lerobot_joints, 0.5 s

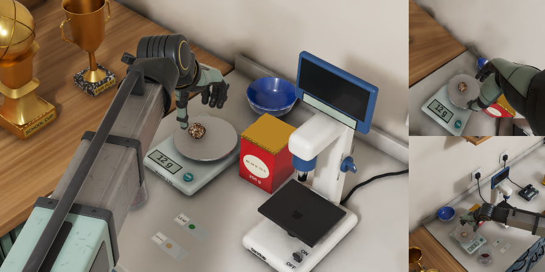R joints 16 90 109 110 -14 -56 23, 742 -222 137, -1 0 -100, 82 -57 -1, 64, tips 15 7 124, 21 87 125, 4 87 125, -12 87 122. Torso joints 608. Camera -237 -211 996, 73 -2 -69, -3 -100 0
{"j1.pos": 16.1, "j2.pos": 90.3, "j3.pos": 109.1, "j4.pos": 110.0, "j5.pos": -13.7, "j6.pos": -55.9, "j7.pos": 22.8, "grip.pos": 67, "thumb_x.pos": 15.2, "thumb_y.pos": 7.2, "thumb_z.pos": 124.3, "index_x.pos": 21.0, "index_y.pos": 86.6, "index_z.pos": 125.4, "middle_x.pos": 4.0, "middle_y.pos": 86.5, "middle_z.pos": 125.3, "ring_x.pos": -12.4, "ring_y.pos": 87.4, "ring_z.pos": 121.7, "t1.pos": 608.0}

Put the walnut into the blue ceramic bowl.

{"j1.pos": 14.0, "j2.pos": 87.9, "j3.pos": 125.5, "j4.pos": 126.4, "j5.pos": -18.7, "j6.pos": -55.2, "j7.pos": 31.6, "grip.pos": 67, "thumb_x.pos": 15.3, "thumb_y.pos": 6.8, "thumb_z.pos": 124.3, "index_x.pos": 21.0, "index_y.pos": 86.4, "index_z.pos": 125.0, "middle_x.pos": 4.0, "middle_y.pos": 86.7, "middle_z.pos": 125.4, "ring_x.pos": -12.5, "ring_y.pos": 87.3, "ring_z.pos": 121.7, "t1.pos": 608.1}
